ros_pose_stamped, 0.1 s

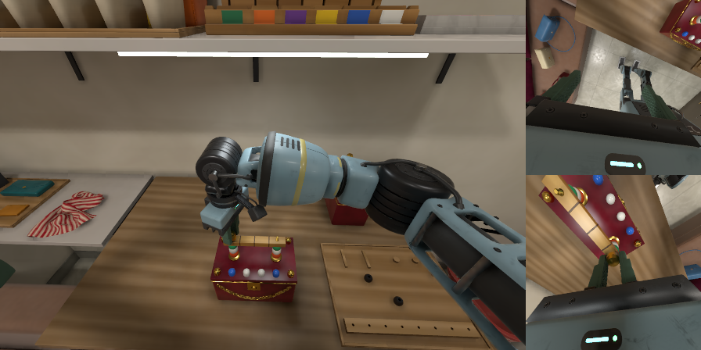R 469 28 995, 0 0 -100, -85 52 0, 21. L 289 302 1205, 0 0 -100, 0 -100 0, 110. Base. Head -7 37. Camera 153 -10 1409, 79 -10 -60, -12 -99 0
right_pose: {position: {x: 0.4690, y: 0.0279, z: 0.9953}, orientation: {x: -0.489, y: 0.872, z: 0.001, w: 0.002}}
right_gripper: {position: 0.0209}
left_pose: {position: {x: 0.2891, y: 0.3015, z: 1.2052}, orientation: {x: 1.000, y: -0.001, z: 0.000, w: 0.001}}
left_gripper: {position: 0.1100}
base: {forward: 0.0000, left: 0.0000, turn_left: 0.000}
head: {pan: -0.121, tilt: 0.650}

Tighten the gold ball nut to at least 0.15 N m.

right_pose: {position: {x: 0.4687, y: 0.0270, z: 0.9943}, orientation: {x: -0.278, y: 0.960, z: 0.003, w: -0.002}}
right_gripper: {position: 0.0003}
left_pose: {position: {x: 0.2891, y: 0.3011, z: 1.2053}, orientation: {x: 1.000, y: -0.001, z: 0.000, w: 0.001}}
head: {pan: -0.122, tilt: 0.650}
